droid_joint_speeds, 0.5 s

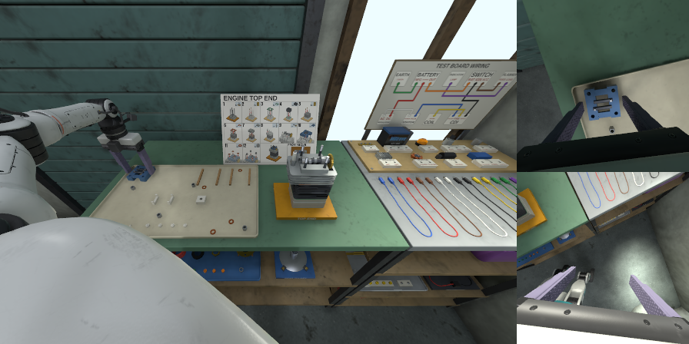R joints -27 129 46 102 -54 93 -142, 405 -302 299, 0 0 -100, 0 -100 0, 128. L joints 86 84 -103 43 -78 79 -13, 310 758 31, 0 0 -100, 49 -87 0, 92. Torso joints 390. Base. Head 34 42. Camera 139 47 506, 62 42 -67, 56 -83 0

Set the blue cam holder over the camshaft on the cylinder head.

[0.00, 0.00, 0.00, 0.00, 0.00, 0.00, 0.00, 0.00, 0.00, 0.00, 0.00, 0.01, 0.00, 0.00, 0.00, 0.60, 0.000, 0.000, 0.000, 0.000, 0.00, 0.00]
